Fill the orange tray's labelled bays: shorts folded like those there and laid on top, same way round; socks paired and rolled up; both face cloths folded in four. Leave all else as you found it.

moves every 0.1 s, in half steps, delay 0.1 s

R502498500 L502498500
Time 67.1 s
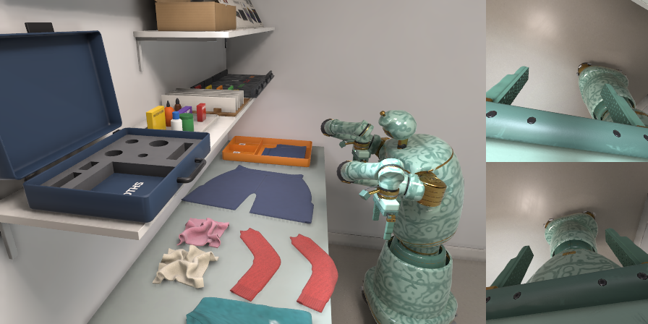C522 R639665616500600500505500600110e618627684 L624665502500600500504500600110e611640567

R502498524
R503496560
R503494584
R505494590
R505494590
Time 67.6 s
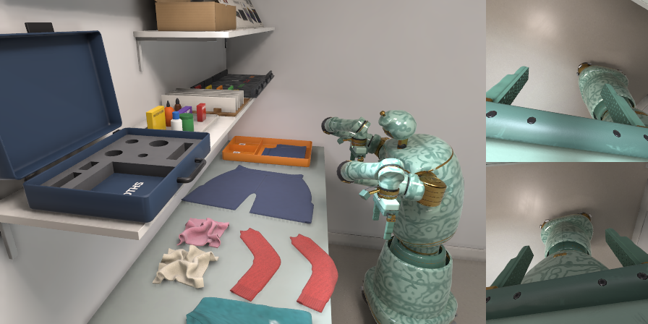C522 R639664632500600499505501600110e624628700 L624665502500600500504500600110e611640567

R505494590
R505494592
R503494592
R503494590
R505494590
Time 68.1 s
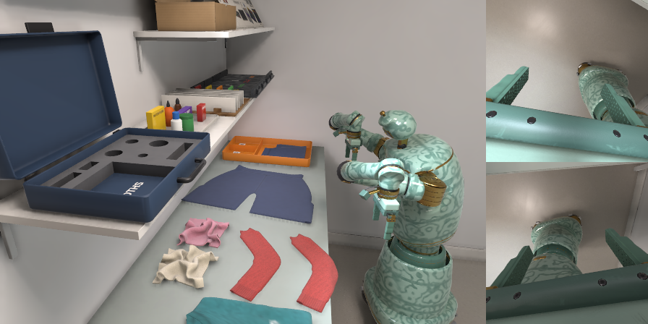C522 R640663656500600499505501600110e643631725 L624665502500600500504500600110e611640567

R505494590
R505494590
R505492590
R505492590 L500500500
R503494574504500500500e576514527
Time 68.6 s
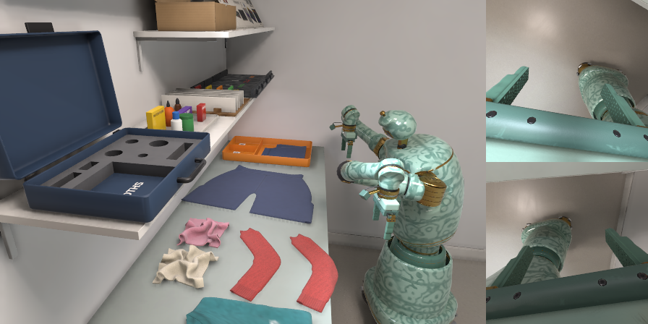C522 R641661680500600499504501600110e669637741 L624665502500600500504500600110e611640567

R501496548e560492513
R502496526e544476502
R502498514e534480502
hold
hold
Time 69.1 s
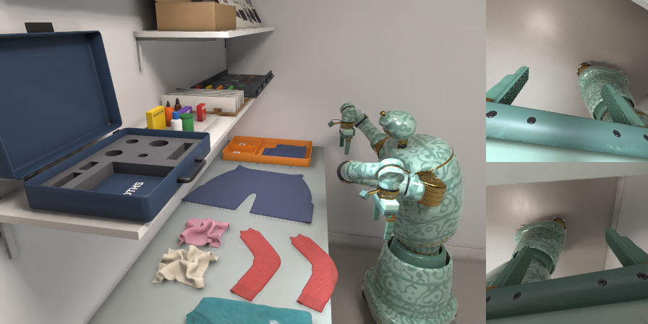C522 R642661688500600500504500600110e680634742 L624665502500600500504500600110e611640567

R500498500500500500500
hold
hold
hold
E492499
E469497
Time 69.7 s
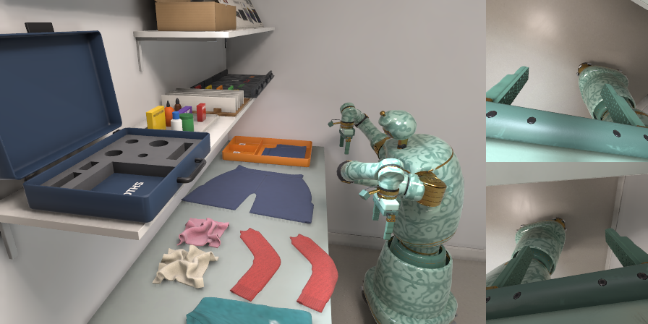C522 R642661688500600500504500600110e680634742 L624665502500600500504500600110e611640567

E436494
E403491
E382490
E377489
E389490
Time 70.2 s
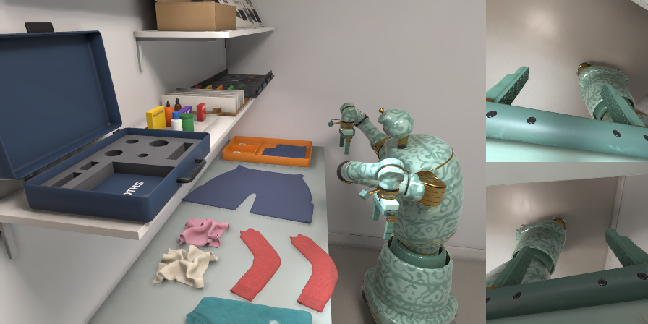C522 R642661688500600500504500600110e680634742 L624665502500600500504500600110e611640567

E417493
hold
hold
hold
hold
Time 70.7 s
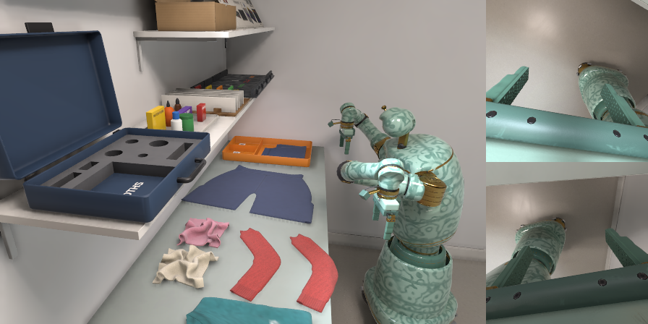C522 R642661688500600500504500600110e680634742 L624665502500600500504500600110e611640567

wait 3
E504500
E521500
E548500
E581500
E611500
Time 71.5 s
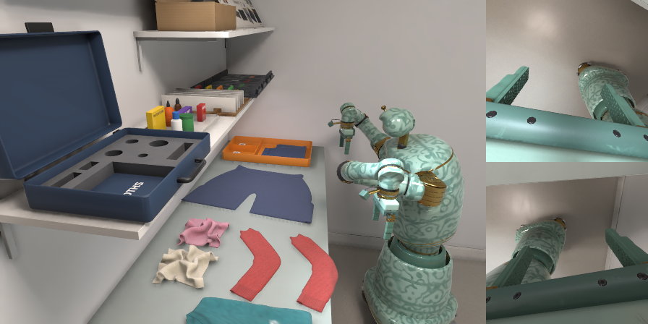C522 R642661688500600500504500600110e680634742 L624665502500600500504500600110e611640567

E635500
E651500
E657500
E653500
E638500
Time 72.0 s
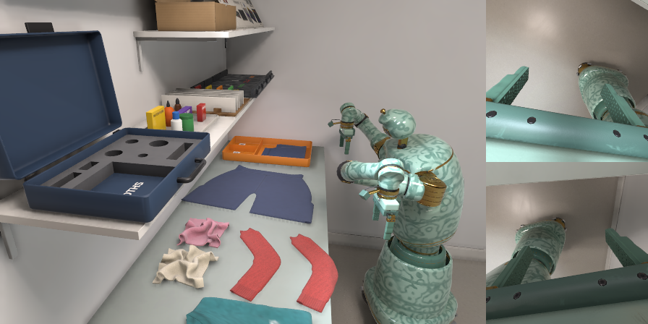C522 R642661688500600500504500600110e680634742 L624665502500600500504500600110e611640567

E615500
E584500
E551500
hold
hold
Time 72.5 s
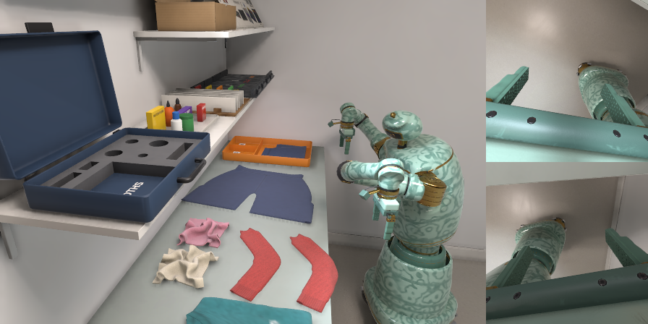C522 R642661688500600500504500600110e680634742 L624665502500600500504500600110e611640567

hold
hold
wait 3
R501494498 L503494500
R503486500e504484498 L503486500e507486500
R503476500e508472499 L503476500e512476501
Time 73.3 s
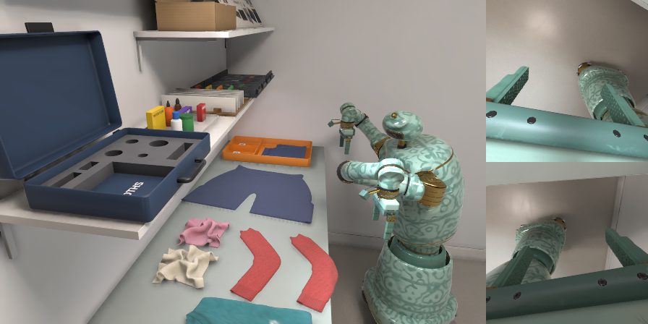C522 R642660688500600500504500600110e681633742 L624664502500600500504500600110e611638567

R504468501e511464498 L506466499500500503500e516470502
R503462500e512456497 L503460500e519464501
R503454500e514448495 L503454500e520458503
R503446500500500503500e514446495 L503448500e520452503
R503444500e511446495 L502446501e520450503
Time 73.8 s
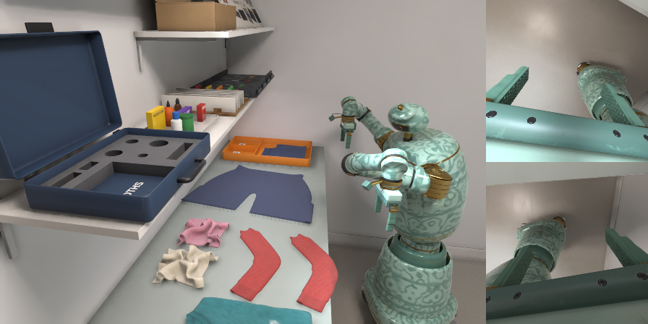C522 R642650688500600500505500600110e684620741 L624654502499600500504500600110e616627567

R503448500e511446495 L502450501e520452503
R500456500e511448495 L501456498e519458501
R500458500e512448497 L501458498e517460500
R501456498e512448497 L500456500e517460500
R503458500e511450495 L502458501e517462500
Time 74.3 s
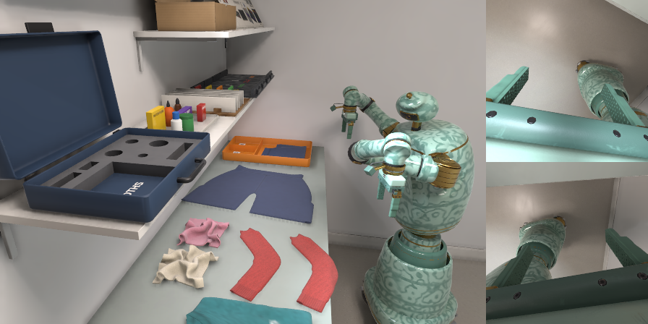C522 R642637688499600500504500600110e687606740 L624641502499600500504500600110e621616568

R502458501e511448495 L501458498e517460500
R500454500e511446495 L501456498e517458500
R501454498e512444494 L500454500e517456500
R501458498500500500500e511448495 L500458500e516460499
R500456500e511448495 L500458500e516460499
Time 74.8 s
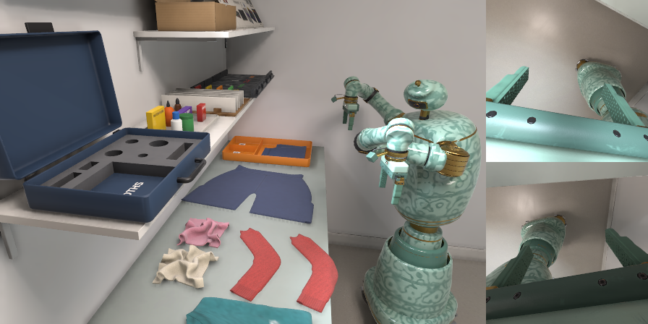C522 R643625688499600500504500600110e689591739 L624629502499600500504500600110e626604568

R500454500e511446495 L502454501e516456499
R502458501e511448495 L503456500e516460499
R502458501e511448495 L501458498e514460498
R500456500e509446494 L500458500e514458498
R501454498500500500500e509444494 L500456500e513456499
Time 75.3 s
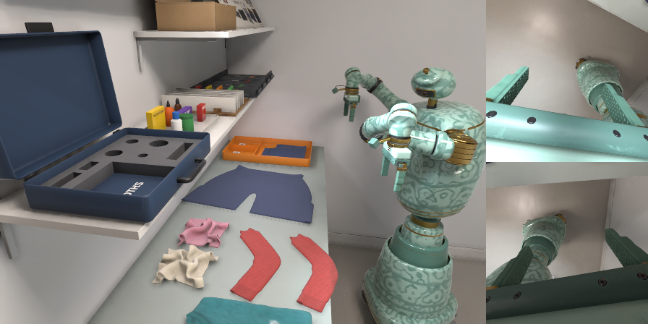C522 R642613688499600500504500600110e692577737 L624618502499600500504500600110e630593567

R500456500e509446494 L500454500e513458499
R500456500e509448494 L500456500e511458498
R500462500e508452496 L500462500e511464498
R500460500e508450496 L500462500e511464498
R500456500e508446493 L500458500e511458498
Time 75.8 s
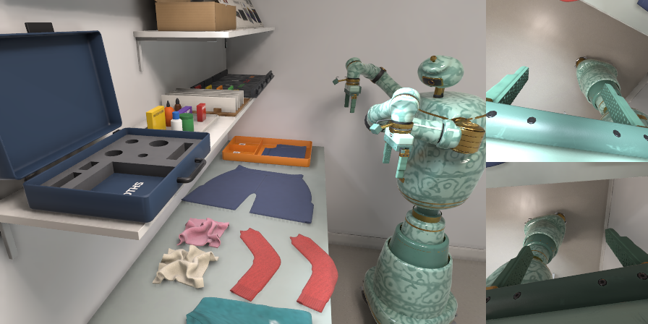C522 R642602688499600500504500600110e694563736 L624607502499600500504500600110e633582567

R501458498500500500500e508448493 L500458500e510460497
R501462498e506452495 L500462500e508464499
R500468500e505454496 L500466500e508466499
R499474502500500500500e504458498 L500474500501500498500e508472499
R500482500e502470497 L500482500
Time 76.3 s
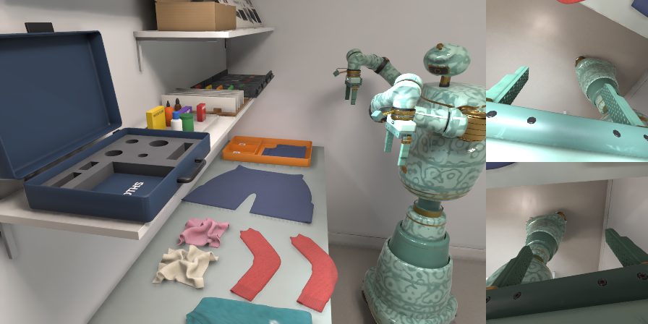C522 R642593688500600500505500600110e696552735 L624597502499600500504500600110e635574566

hold
hold
hold
hold
hold
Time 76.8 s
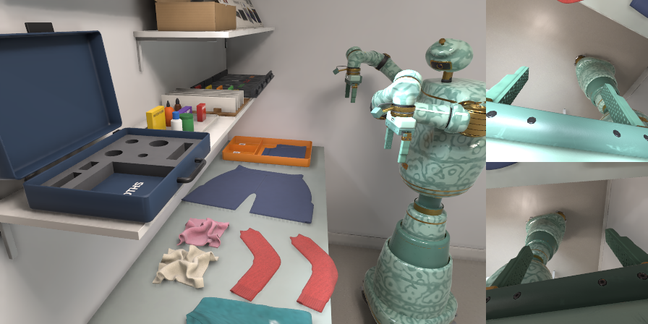C522 R642591688500600500505500600110e696548734 L623595502500600500504500600110e636572566

E499500
R500498500 E487503
E461510
E428519
E399526
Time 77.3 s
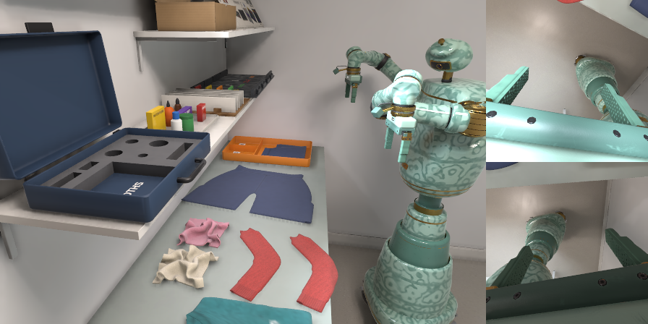C522 R642591688500600500505500600110e696548734 L624595502500600500504500600110e636572566

E386530
E392528
E417522
hold
hold
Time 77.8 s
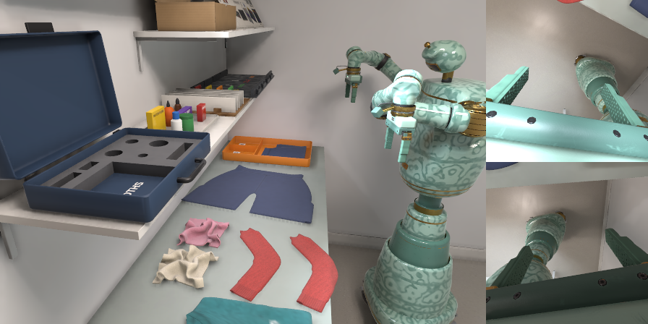C522 R642591688500600500505500600110e696548734 L624595502500600500504500600110e636572566

hold
hold
hold
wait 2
E500505
E500525
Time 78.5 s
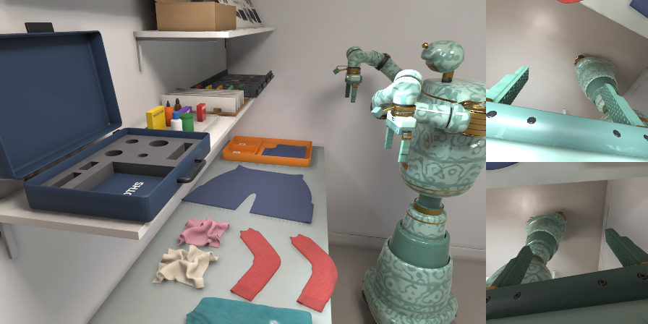C522 R642591688500600500505500600110e696548734 L624595502500600500504500600110e636572566

E500551
E500570
E500568
E500546
hold
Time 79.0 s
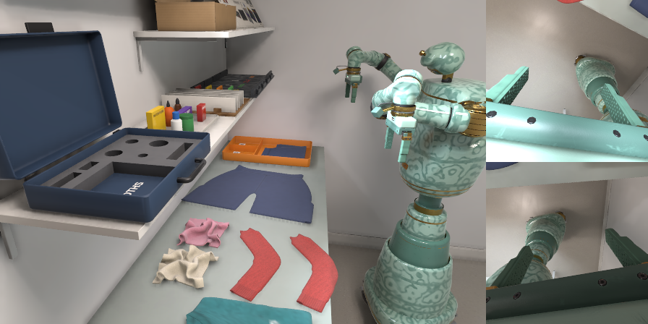C522 R642591688500600500505500600110e696548734 L624595502500600500504500600110e636572566

hold
hold
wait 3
E499497
E495480
E487450
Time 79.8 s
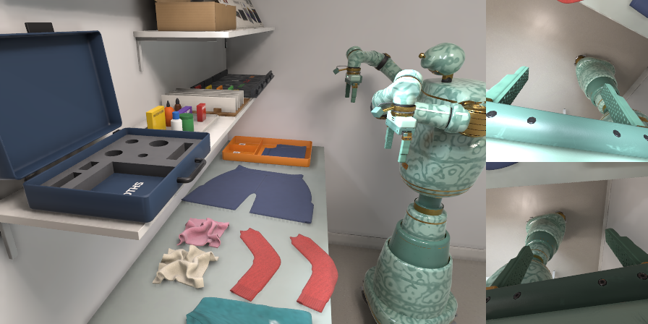C522 R642591688500600500505500600110e696548734 L624595502500600500504500600110e636572566

E478415
E471387
E468373
E469377
E474397
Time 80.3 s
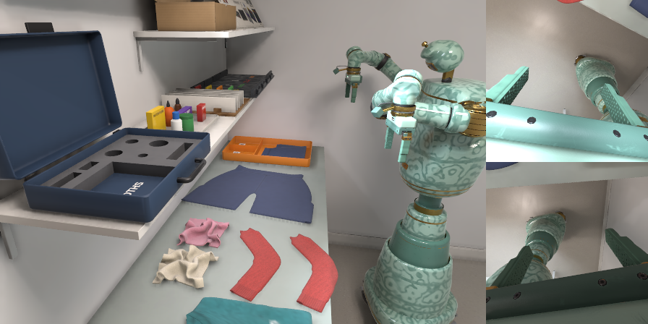C522 R642591688500600500505500600110e696548734 L624595502500600500504500600110e636572566

E482431
hold
hold
hold
hold
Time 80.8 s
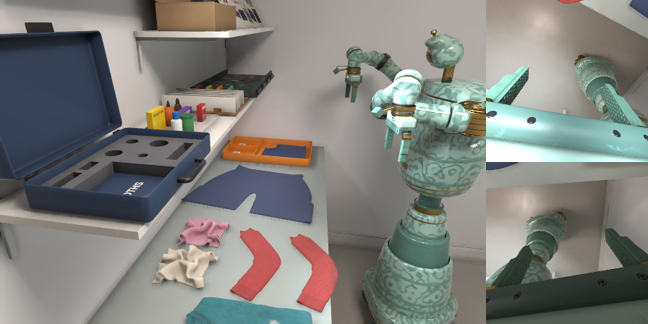C522 R642591688500600500505500600110e696548734 L624595502500600500504500600110e636572566

hold
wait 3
L503500497498502499500
L507502494495506497500
L512506491495510495500
L516506488492514494500
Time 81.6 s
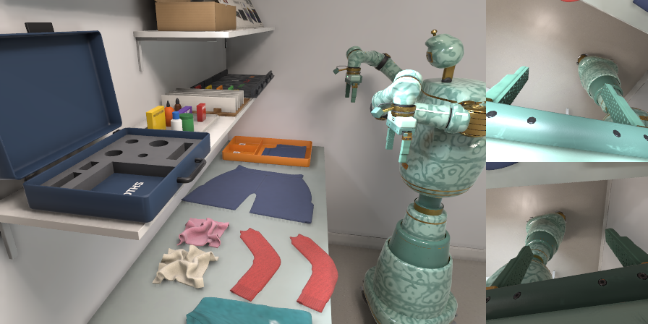C522 R642591688500600500505500600110e696548734 L625596501502600498508502600110e635573566

L519506485490516492500e501508504
L522508482489520488500
L525508477486524485500
L530508470484528483500e499528504
L531506466481530482500e501526506
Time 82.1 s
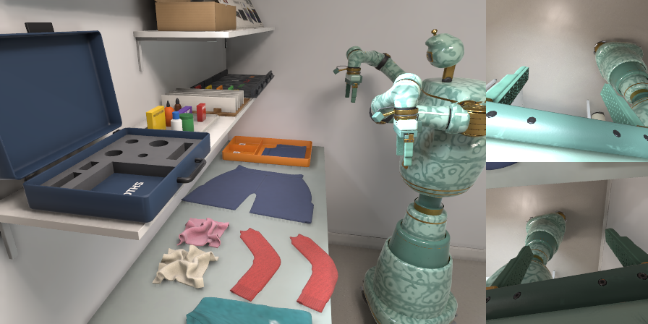C522 R642591688500600500505500600110e696548734 L631598496511598485529512595110e635578567

L532504463478532479500e501528506
L535498458477536475500e503532503
L534496454475538473500e503536505
L533490451472540470500e505538505
L531484449471542464500e506544509
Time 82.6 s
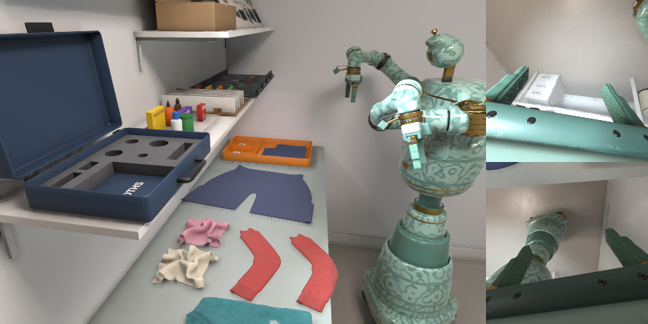C522 R642591688500600500505500600110e696548734 L639598485522590461558520579110e636584568

L528474448468542461500e508544508
L526466446465542459500e510548508
L522456447462542456500e513550509
L516446449459542450500e515552511
L509434454454540447500e517554510
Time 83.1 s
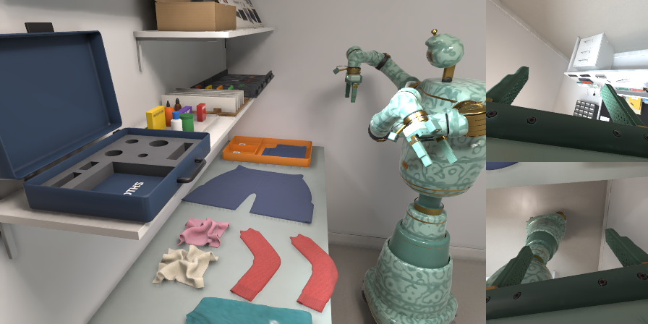C522 R642591688500600500505500600110e696548734 L645588470529557423591507540110e639598570

L503422464451538444500e520558507
L499410478447534437500e526566504
L495394495440528430500e533576500
L488382519429522421500e543594489
L481384548426512417500e556608476
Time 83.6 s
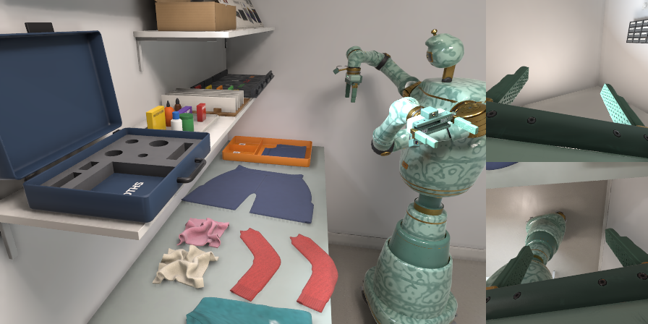C522 R642591688500600500505500600110e696548734 L644562466519494402591463520110e646616570

L473398575427502421500e568616457
L470414594426492426500e577616436
L465426608419484429500e586612407
L457434620409478434500e591596377
L453448619407476441500e586568357
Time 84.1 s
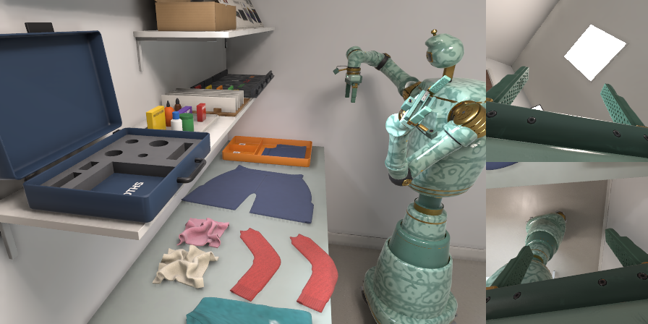C522 R642591688500600500505500600110e696548734 L637541489501431428555440559110e661639558

L448464614408476446500e580540348
L437484612409478450500e573514346
L427510613411484450500e570494349
L416536609414490445500e567474356
L410560603419494440500
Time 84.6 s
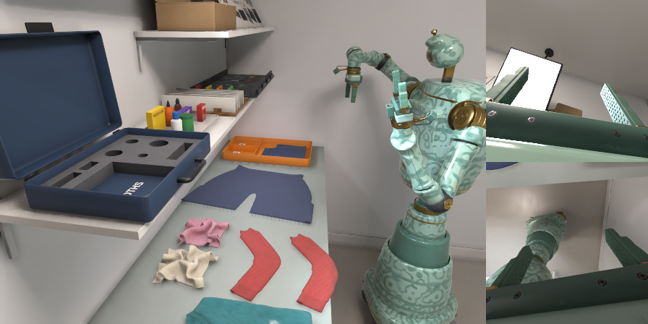C522 R642591688500600500505500600110e696548734 L618539522462408505519497598110e684647514

L407584589426496434500
L411608572432498426500e544424380
L421622546442494422500e537414392
L435632520448486422500e528408406
L451636500453480425500e520408421
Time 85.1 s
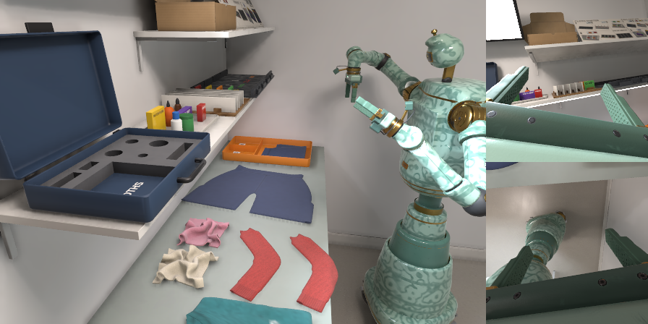C522 R642591688500600500505500600110e696548734 L598563538420457541526537589110e693632490

L468640487459480428500
L486644487464480431500
L503650495467486434500e492452477
L522656513471494433500e481474490
L541656533473504433500e471490501
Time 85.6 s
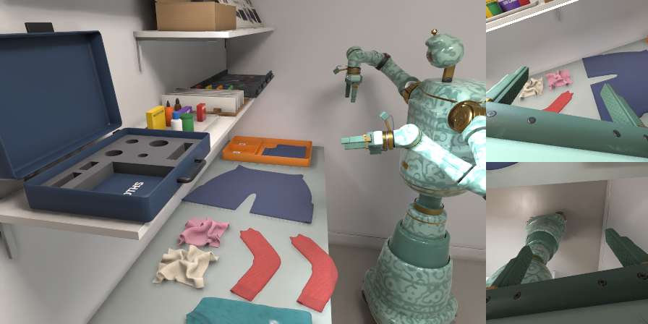C522 R642591688500600500505500600110e696548734 L593607538410533530543545578110e694613476

L560648549473512434500e467502508
L572632556475520440500e465506515
L579614555474526447500e463508517
L584598547473530451500
L584582539472532455500
